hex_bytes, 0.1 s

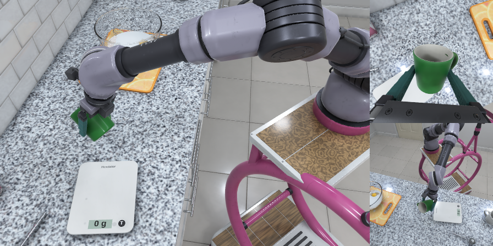R -252 676 603, -29 93 22, 60 0 80, 78. Camera 816, 0 75 66, 100 1 0

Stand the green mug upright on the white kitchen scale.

7A179E7DD83B8B4795288
